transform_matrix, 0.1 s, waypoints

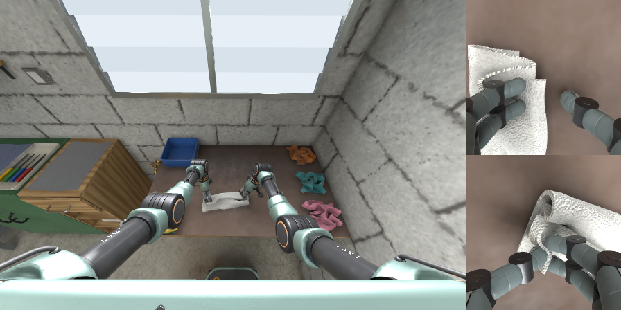R 526 -72 38, -3 28 -96, -52 82 25, 0, tips 0 -5 141, 12 9 145, -12 9 145. L 522 144 25, -18 -6 -98, 95 25 -19, 32, tips 0 25 145, 12 -24 146, -12 -24 147. Base. Head 0 50. Camera 132 0 857, 64 0 -77, 0 -100 0
right matrix: -0.855 -0.517 -0.033 0.526 -0.505 0.818 0.276 -0.072 -0.116 0.253 -0.961 0.038; gripper: 0.000; thumb: 0.000 -0.005 0.141; index: 0.012 0.009 0.145; middle: -0.012 0.009 0.145
left matrix: -0.257 0.950 -0.178 0.522 0.966 0.249 -0.064 0.144 -0.017 -0.188 -0.982 0.025; gripper: 0.032; thumb: 0.000 0.025 0.145; index: 0.012 -0.024 0.146; middle: -0.012 -0.024 0.147
base: 0.000 0.000 0.000
head: 0.001 0.874

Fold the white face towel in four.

right matrix: -0.855 -0.517 -0.032 0.526 -0.505 0.818 0.277 -0.072 -0.118 0.253 -0.960 0.039; thumb: 0.000 0.016 0.128; index: 0.012 -0.011 0.135; middle: -0.012 -0.010 0.135
left matrix: -0.263 0.948 -0.178 0.522 0.965 0.254 -0.069 0.144 -0.020 -0.190 -0.982 0.024; gripper: 0.026; thumb: 0.000 0.020 0.144; index: 0.012 -0.021 0.145; middle: -0.012 -0.020 0.145
head: 0.001 0.857
